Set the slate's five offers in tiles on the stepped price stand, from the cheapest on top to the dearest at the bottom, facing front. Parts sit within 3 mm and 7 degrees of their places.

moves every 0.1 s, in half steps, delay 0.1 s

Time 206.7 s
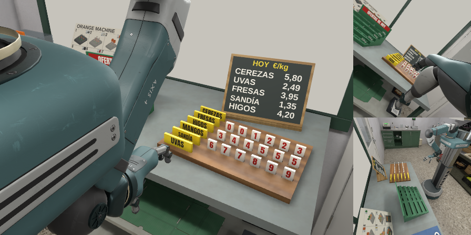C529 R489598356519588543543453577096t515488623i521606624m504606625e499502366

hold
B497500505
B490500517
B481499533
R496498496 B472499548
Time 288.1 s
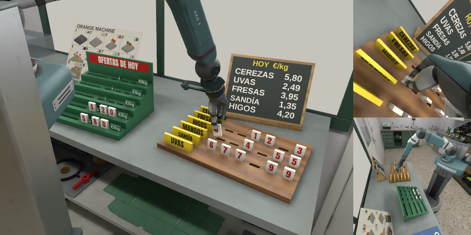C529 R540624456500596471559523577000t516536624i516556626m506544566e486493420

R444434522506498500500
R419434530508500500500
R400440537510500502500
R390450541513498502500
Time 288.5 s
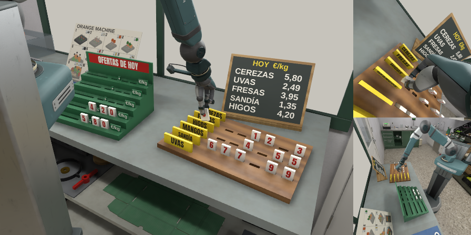C529 R526610461500597476559519579000t516536624i516556626m506544566e478480421

R384460541513498502500
R381468541514498503500
R380474542514498506500
R377482542514498506500
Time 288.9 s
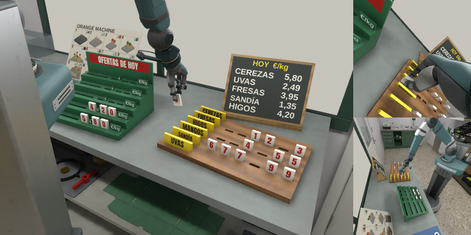C529 R501602470500599486557512581000t516536624i516556626m506544566e464468423

R376486543515496508500
R374488545515494508500
R374492545517494509500
R374498545515494510500
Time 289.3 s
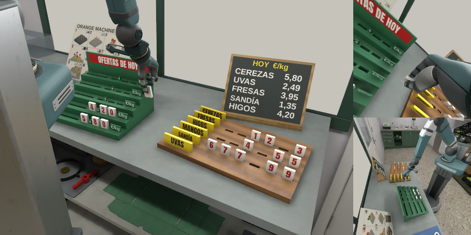C529 R475599479495600497554505584000t516536624i516556626m506544566e452463428

R376502543514492512500
R377508545515492513500
R377512545515492513500
R384520543514492515500
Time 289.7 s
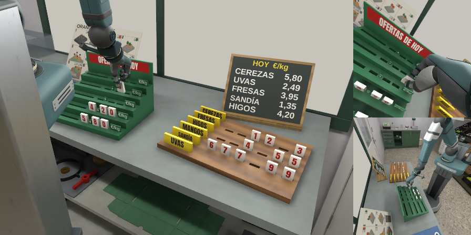C529 R449600489487599508549500587000t516536624i516556626m506544566e440463434

R398526541511494514500
R428530532507496510500
R457530521505496506500
R478520512503498503500
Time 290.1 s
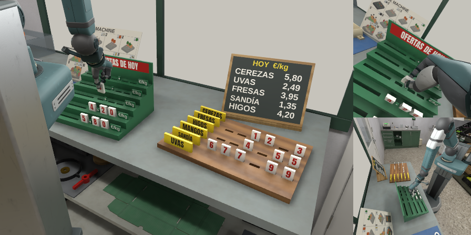C529 R431605496478597514545498589000t516536624i516556626m506544566e430469442

hold
R497502500
hold
hold
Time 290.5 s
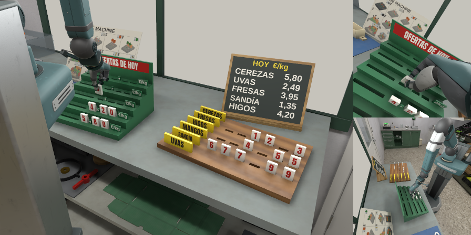C529 R429607497477596514545497589000t516536624i516556626m506544566e429472444

hold
R503512506493502504500
R505524511486506505500
R504524510490504504500
R503518506
